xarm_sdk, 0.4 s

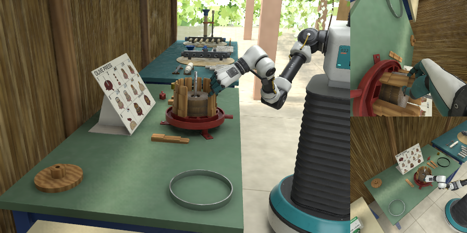R 567 -459 168, -11 -67 -74, 98 -18 2, 17, tips 14 25 124, 15 68 125, 7 45 63, -10 43 56, -22 42 51. Base. Camera 1760 22 560, -82 -45 -36, -48 87 0
arm.set_servo_cartesian([566.6, -458.5, 167.6, 178.2, 42.6, 78.2])
arm.set_gripper_position(146)
arm.move_thumb(14.3, 25.2, 124.2)
arm.move_index(14.6, 68.3, 125.0)
arm.move_middle(6.8, 45.2, 63.0)
arm.move_ring(-9.8, 43.4, 55.9)
arm.move_little(-21.8, 42.0, 51.2)
base.move(0.0, 0.0, 0.0)

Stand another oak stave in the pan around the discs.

arm.set_servo_cartesian([565.9, -458.0, 162.4, 178.2, 42.6, 78.2])
arm.set_gripper_position(9)
arm.move_thumb(17.3, 44.2, 119.2)
arm.move_index(17.4, 50.3, 120.0)
arm.move_ring(-9.9, 43.6, 55.6)
arm.move_little(-21.4, 41.8, 51.8)
